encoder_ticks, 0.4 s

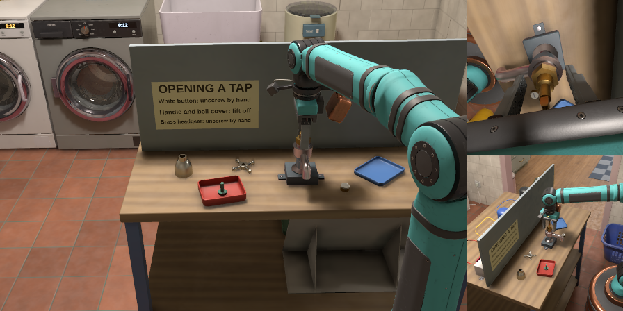R joints 8 -5 104 0 82 107, 596 -75 976, 0 0 -100, 90 -43 0, 58. Camera -413 582 1646, 78 -35 -52, -42 -91 -2
2139,1987,3228,2049,2978,3270,58

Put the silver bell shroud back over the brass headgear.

2140,1985,3194,2049,3012,3270,58
